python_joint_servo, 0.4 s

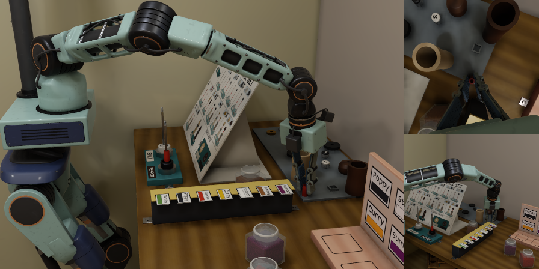R joints 49 71 48 64 -42 56 -45, 646 -253 40, 17 12 -98, 61 -79 0, 15. Torso joints 374. Base. Camera 235 -1287 599, 13 92 -36, 99 -14 -1
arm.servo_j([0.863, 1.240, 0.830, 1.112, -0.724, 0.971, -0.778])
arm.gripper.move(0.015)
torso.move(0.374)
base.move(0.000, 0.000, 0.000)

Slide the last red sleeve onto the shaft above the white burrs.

arm.servo_j([0.873, 1.179, 0.851, 1.128, -0.696, 1.019, -0.792])
arm.gripper.move(0.010)
